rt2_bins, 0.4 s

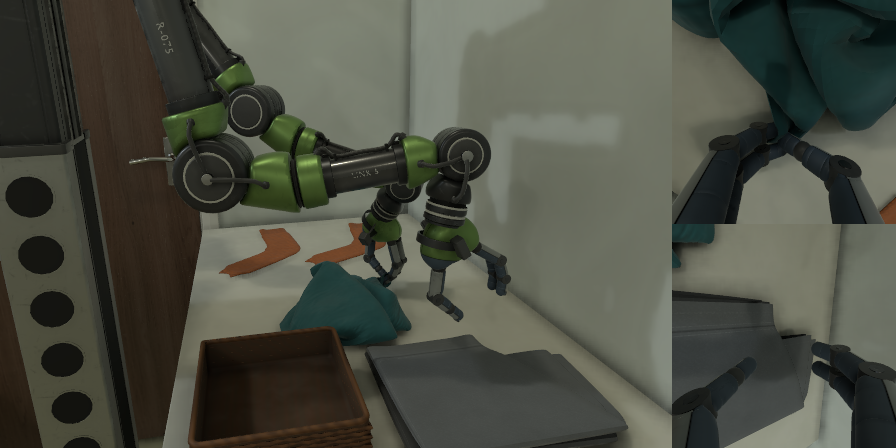R 523 -340 129, 47 0 -88, 88 0 47, 59, tips 0 -39 145, 12 38 146, -12 38 146. L 513 -4 38, 9 -1 -100, -56 83 -6, 0, tips 0 3 140, 12 -7 144, -12 -2 143. Base. Camera 104 -965 469, 28 92 -28, 95 -30 -3

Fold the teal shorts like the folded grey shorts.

0 128 128 128 128 128 128 134 128 128 128 128 128 128 128 128 128 137 160 135 119 114 171 255 128 128 128 128 128 128 128 128 128 128 128 128
